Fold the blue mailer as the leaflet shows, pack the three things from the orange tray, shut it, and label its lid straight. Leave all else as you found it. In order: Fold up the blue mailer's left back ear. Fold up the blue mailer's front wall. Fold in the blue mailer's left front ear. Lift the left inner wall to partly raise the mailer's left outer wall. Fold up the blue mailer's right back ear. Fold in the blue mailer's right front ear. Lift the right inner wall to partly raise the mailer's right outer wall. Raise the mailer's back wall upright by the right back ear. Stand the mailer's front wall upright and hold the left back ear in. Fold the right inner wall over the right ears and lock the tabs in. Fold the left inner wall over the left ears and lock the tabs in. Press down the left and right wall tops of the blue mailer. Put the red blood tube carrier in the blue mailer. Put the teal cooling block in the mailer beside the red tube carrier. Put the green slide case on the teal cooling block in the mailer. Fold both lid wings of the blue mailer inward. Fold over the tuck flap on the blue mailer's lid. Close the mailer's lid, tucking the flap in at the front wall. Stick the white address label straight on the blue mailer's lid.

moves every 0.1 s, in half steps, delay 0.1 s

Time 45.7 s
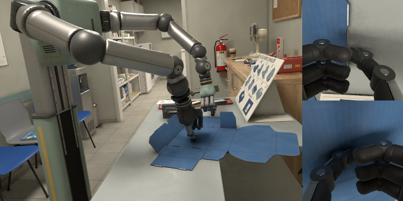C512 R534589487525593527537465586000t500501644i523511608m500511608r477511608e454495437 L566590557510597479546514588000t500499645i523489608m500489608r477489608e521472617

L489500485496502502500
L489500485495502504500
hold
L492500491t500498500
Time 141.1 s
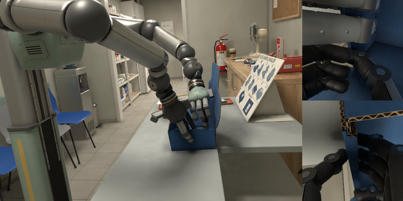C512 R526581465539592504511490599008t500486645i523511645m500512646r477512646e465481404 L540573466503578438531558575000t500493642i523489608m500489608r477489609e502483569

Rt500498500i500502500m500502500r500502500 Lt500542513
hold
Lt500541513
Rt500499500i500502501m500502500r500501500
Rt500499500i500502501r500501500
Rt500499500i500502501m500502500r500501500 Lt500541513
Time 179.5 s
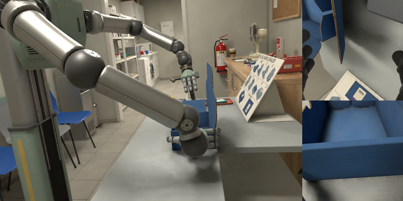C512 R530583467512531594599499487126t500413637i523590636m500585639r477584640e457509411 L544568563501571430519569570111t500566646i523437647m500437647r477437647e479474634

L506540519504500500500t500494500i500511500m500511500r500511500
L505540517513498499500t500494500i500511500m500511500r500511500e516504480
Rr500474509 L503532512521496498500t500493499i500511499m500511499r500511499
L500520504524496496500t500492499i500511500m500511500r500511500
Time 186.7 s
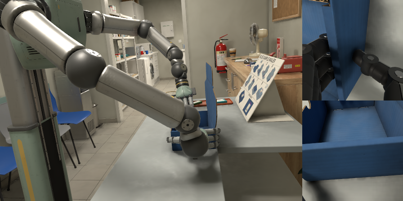C512 R530583467511531594599499488126t500413637i523590636m500585639r477584640e457508411 L533582523506586450517548586003t500508641i523486645m500487646r477488646e493478612

L496500495521498498500t500493499i500508496m500511495r500516492
L497502493527496497500t500495500i500507497m500510496
L497502493529496496500t500496500i500506497m500509496r500515492
L496502495532496498500t500497500i500505498m500507497r500514493
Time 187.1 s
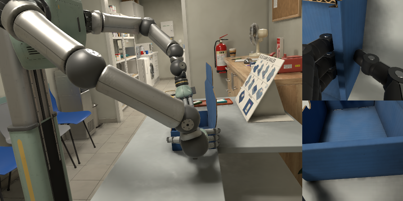C512 R530583467511531594599499488126t500413637i523590636m500585639r477584640e457508411 L533582523509593465516534593004t500509642i523487645m500488646r477488645e497476607

L498504494536494498500i500504498r500512494
L498504494537494495500m500505498
L498506494537494495500i500502499r500510495e521490400
L498510496535494496500m500503499
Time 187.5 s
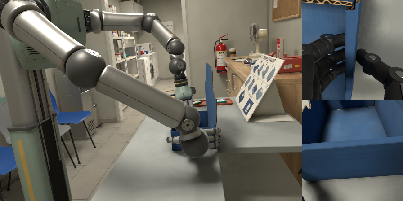C512 R530583467511531594599499488126t500413637i523590636m500585639r477584640e458508411 L533582522513599490513508599005t500512643i523488644m500489645r477490644e502473591

L498512496531494496500r500509496
L497510499519496499500
Li500500499m500501500r500507498
Lt500491497i500500501m500502500r500507498
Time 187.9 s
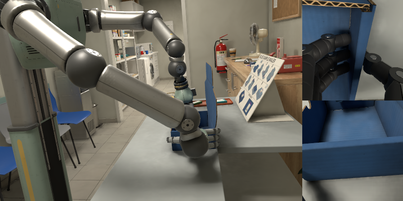C512 R530583467511531594599499488126t500413637i523590636m500585639r477584640e458508412 L533583522515599508510490599006t500514644i523489643m500490644r477491643e504472575

hold
Rt500519508m500486506r500479508
Rt500506503i500499500m500496502r500493503
R495502504t500499500i500501500m500501500r500501500
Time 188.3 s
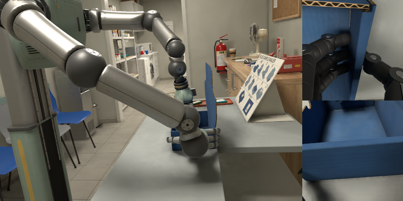C512 R530583467512531594599499488126t500413637i523590636m500585639r477584640e458508412 L533583522515598508510490599006t500513644i523489644m500490645r477491643e504472574

R495500504
R496498502t500500499i500502500m500500499r500500499
R497494497t500500499i500501500m500499500r500499500
R495492487t500498498i500503498m500502498r500502498
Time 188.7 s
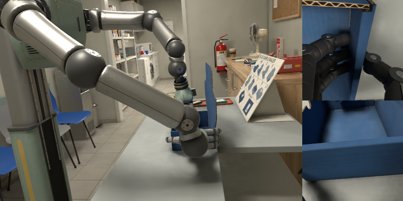C512 R530583467512531594599500488126t500411636i523592635m500588637r477587639e457508411 L533583522515598508510490599006t500513644i523489644m500490645r477491643e504472574

R494486470t500491493i500508495m500509494r500509494
R494482455t500490493i500508495m500511493r500513492
R493478447m500508495r500510494
R490480446i500501500e499482481 Lt500490497i500501500
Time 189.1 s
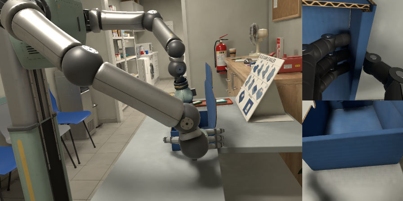C512 R529580459512531594599500487126t500404630i523599631m500596633r477596633e457506408 L533583522515598508510490599006t500513644i523489644m500490645r477491643e504472574

R493486468i500499500
R496494491t500498499
Rt500499499
Rm500502499
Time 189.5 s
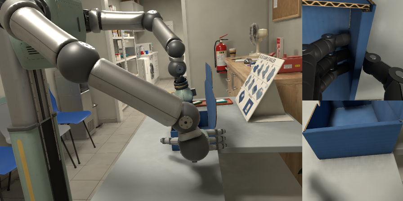C512 R528578453512531594599500488126t500401628i523598631m500597632r477599631e456504405 L533583522515598509510490599005t500513644i523489645m500490645r477491643e504472575

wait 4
R497498503
hold
Lt500490496i500502499r500507498
hold
Rt500506505i500498502m500496503r500496503
Rt500532520i500481514m500478515r500477515
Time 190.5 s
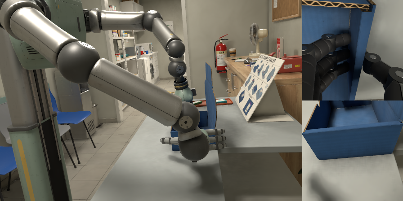C512 R528578453512531594599500488126t500401628i523597632m500599631r477599631e456504405 L533583522515598509510490599005t500513644i523489644m500490645r477491644e504472574

Rt500565527i500445525m500444525r500444525
Rt500594518i500427522m500427522r500427522
Rt500609491i500434511m500435511r500435511 Lm500501500r500506498
Rt500589476r500460502
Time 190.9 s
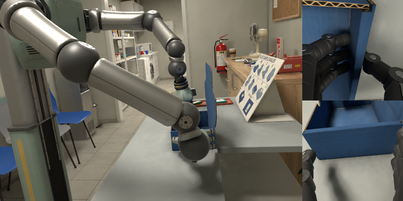C512 R528578453512531594599500488086t500450654i523554655m500554654r477554655e456504405 L533583522515598509510490599005t500513644i523489644m500490645r477491644e504472575

Rt500556475i500481499
Rt500521488i500492499r500492498
Rt500510493i500491492m500481491r500488492
Rt500495498i500492476m500478475r500492475
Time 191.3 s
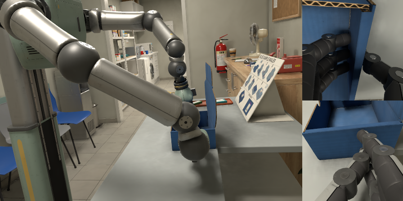C512 R528578453512531594599500488000t500519644i523515656m500529658r477514656e456504405 L533583522515598509510490599006t500513644i523489644m500490645r477491644e504472575

Rt500487500i500498459m500483457r500496460
Rt500481500i500506464m500484459r500505463
Rt500480503i500508479m500485468r500509479
Rt500491500i500504490m500496486 Lt500489496i500503499r500506499
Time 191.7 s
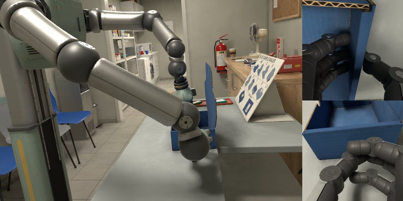C512 R528578453512531594599500488000t500509644i523505618m500518627r477503618e456504405 L533583522515598509510490599006t500513644i523489644m500490645r477491644e504472575

Rt500495500i500503495m500501496r500505497
Rt500501498m500500496r500503497
R496480502495494489500t500499501m500499496 L495508504497500497500
R491448499487482469500i500501500 L492506506488502488500
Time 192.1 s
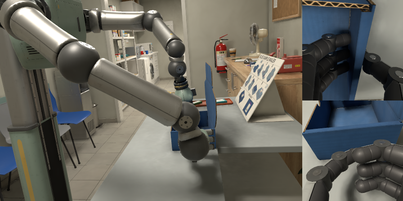C512 R528578453512531594599500488000t500500643i523510608m500513612r477510609e456504405 L533583522515598509510490599006t500513644i523489644m500490645r477491644e504472575

R488428503481472456500 L487506505482504484500
R488430512480470452500 L483504507480504483500
R494440526480470452500t500501501m500499499 L484502509479504481500
R502452540478470453500 L486502508479504481500i500506497m500504499r500510496
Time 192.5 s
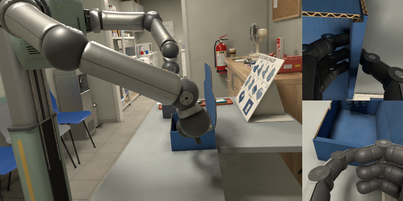C512 R526566454506540591595471506000t500499645i523511608m500512609r477511608e452493394 L531583522526596497512500599005t500512644i523489644m500489646r477490646e503472585

R507460553478468453500t500501500 L488502507483504485500e490504548
R511470563480468452500
R514474568480470452500
R514476568480472452500 L499500503
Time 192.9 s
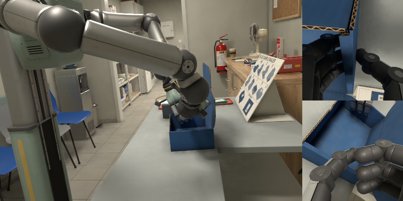C512 R528557466503555584571440537000t500500645i523511608m500511608r477511608e455483393 L529583522535593486515510598005t500511644i523488644m500489646r477490646e501472594

R513478573480470452500e528468521
R516482578478470453500e538468529
R521486587479472455500e540476539
R524492594479474457500e547484550
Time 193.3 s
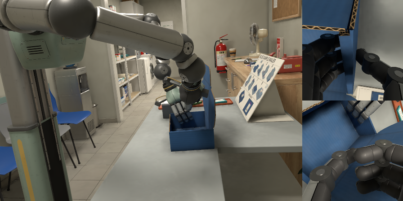C512 R531553480506565576540428558000t500500645i523511608m500511608r477511608e460477396 L529583522535593486515509598005t500511644i523488644m500489646r477490646e501472595

R529500594483476459500e548490558 L499500503499500498500
R533508593484478463500
R531514589487482469500
R529518583489486474500
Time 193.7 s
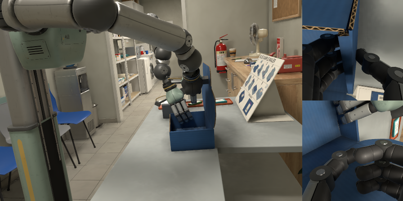C512 R538554500513572569506430572000t500500645i523511608m500511608r477511608e470475408 L529583522535592486515510598005t500511644i523488644m500489646r477490646e501473595

R522524569492490482500
R516528554495494489500
R510532539498498494500
R506532530
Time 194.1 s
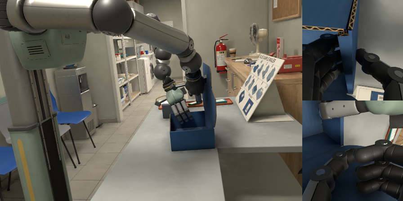C512 R544560515517574565489435576000t500500645i523511608m500511608r477511608e477478422 L530583523535592486515510598005t500511644i523488644m500489646r477490646e501472595

R505526522
R502510510
hold
hold
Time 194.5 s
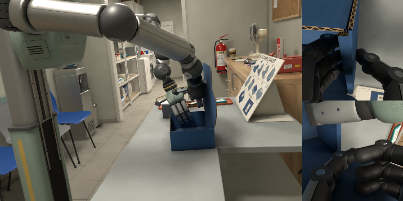C512 R545565520518574565489436576000t500500645i523511608m500511608r477511608e479481428 L530583523535592486515510598005t500511644i523488644m500489646r477490646e501472595

hold
R497500499 Li500506498m500504499r500511495
hold
R497500497
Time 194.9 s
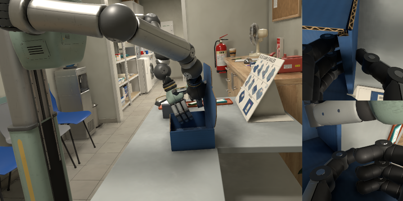C512 R545565520518574565489436576000t500500645i523511608m500511608r477511608e478482427 L530583523535592486515510598005t500511644i523488644m500489646r477490646e501472595

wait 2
R497498499
hold
R497500499
R496506502500498500500
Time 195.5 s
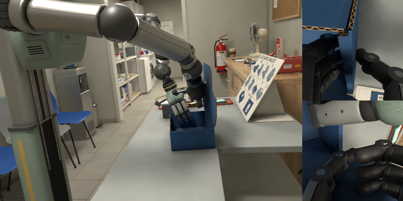C512 R545565520518574565489436576000t500500645i523511608m500511608r477511608e478482427 L530583523535592486515510598005t500511644i523488644m500489646r477490646e501472595

R495514504500496500500
R493516505500494500500
R494516502500494500500
R496514502
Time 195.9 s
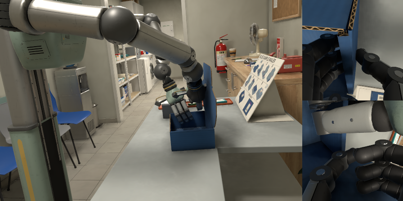C512 R544568521516574566487436575000t500500645i523511608m500511608r477511608e479483429 L530583523535592486515510598005t500511644i523488644m500489646r477490646e501472595

R496514502
R497514499
R497512499e503502512
R496516500t500497501
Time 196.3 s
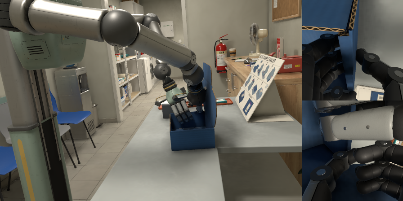C512 R545571520515573566486435575000t500503643i523511608m500511608r477511608e479485430 L530583523535592486515510598005t500511644i523488644m500489646r477490646e501472595

R496520500t500495503
R494522500
R494524500t500492505
R494522500t500491505
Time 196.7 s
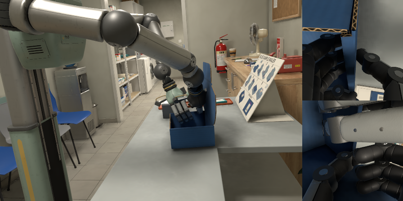C512 R545573520516573566486435575000t500511639i523511608m500511608r477511608e479485431 L530583523535592486515509598005t500512644i523488644m500489646r477491646e501472595

Rt500488507
Rt500485509
Rt500484510
Rt500482510
Rt500480511
Rt500478511
